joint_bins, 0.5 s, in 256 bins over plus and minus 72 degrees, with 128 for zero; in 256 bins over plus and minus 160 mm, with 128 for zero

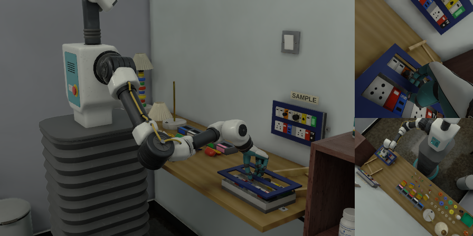R joints -7 48 107 35 -60 14, 426 -447 72, -2 -8 -100, 100 -1 -2, 18, tips 16 31 124, 24 63 125, 7 63 125, -10 43 56, -22 42 51. Torso joints 437. Base. Camera -551 -1439 682, 52 81 -27, 84 -54 -1

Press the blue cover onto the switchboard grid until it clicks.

128 127 127 127 130 127 7 128 128 128 128 128 128 128 128 128 128 128 128 128 128 128 128 128 128 128
